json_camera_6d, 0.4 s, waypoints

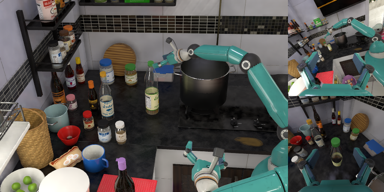R 77 -180 1905, -73 16 67, 52 -50 69, 96. L 193 169 1132, 13 -50 85, 94 34 6, 96. Camera 1267, -4 -83 -56
{"right": {"position": [0.077, -0.180, 1.905], "rotation": [-0.441, -0.853, -0.277, 0.524, -0.496, 0.692], "gripper": 0.096}, "left": {"position": [0.193, 0.169, 1.132], "rotation": [0.324, -0.794, -0.515, 0.938, 0.342, 0.063], "gripper": 0.096}}

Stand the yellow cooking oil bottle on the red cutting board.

{"right": {"position": [0.035, -0.171, 1.941], "rotation": [-0.448, -0.848, -0.283, 0.517, -0.504, 0.691], "gripper": 0.056}, "left": {"position": [0.193, 0.168, 1.133], "rotation": [0.324, -0.794, -0.515, 0.938, 0.342, 0.063], "gripper": 0.096}}
